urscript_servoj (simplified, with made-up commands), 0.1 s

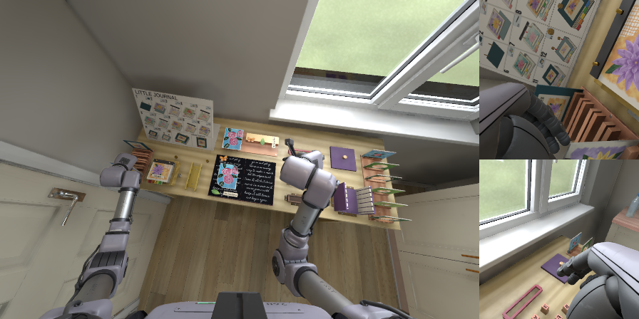R joints 4 -11 138 138 102 -118, 455 -232 1152, 42 8 -90, 18 -98 0, 96, tips 15 -12 123, 26 105 124, 5 106 125, -16 106 122, -40 102 103. L joints 3 30 77 7 -40 -20, 487 578 933, 5 57 -82, -97 22 9, 14, tips 15 -33 124, 22 -62 125, 5 -62 125, -11 -40 66, -27 -37 59. Torso joints 715. Base. Camera 216 0 1722, 37 0 -93, 1 -100 0
right: servoj([0.0611, -0.1849, 2.4007, 2.4056, 1.7726, -2.0593])
right: rq_move(0)
right: set_thumb([0.015, -0.012, 0.123])
right: set_index([0.026, 0.105, 0.124])
right: set_middle([0.005, 0.106, 0.125])
right: set_ring([-0.016, 0.106, 0.122])
right: set_little([-0.040, 0.102, 0.103])
left: servoj([0.0464, 0.5182, 1.3389, 0.1233, -0.7017, -0.3529])
left: rq_move(218)
left: set_thumb([0.015, -0.033, 0.124])
left: set_index([0.022, -0.062, 0.125])
left: set_middle([0.005, -0.062, 0.125])
left: set_ring([-0.011, -0.040, 0.066])
left: set_little([-0.027, -0.037, 0.059])
set_torso([0.715])
set_base([0.000, 0.000, 0.0000])

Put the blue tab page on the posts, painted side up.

left: servoj([0.0686, 0.5140, 1.2670, 0.1347, -0.6507, -0.3776])
left: rq_move(224)
left: set_thumb([0.015, -0.035, 0.124])
left: set_index([0.022, -0.059, 0.125])
left: set_middle([0.005, -0.059, 0.125])
left: set_ring([-0.011, -0.040, 0.067])
set_base([0.000, 0.000, -0.0003])
